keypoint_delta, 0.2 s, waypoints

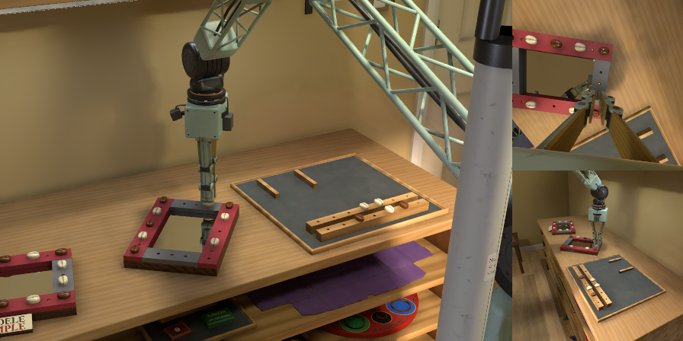R -110 828 1611, 0 100 0, 15 0 99, 11. Camera 1681, 0 43 90, 100 -1 0

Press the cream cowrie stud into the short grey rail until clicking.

R500500500501500511498500490
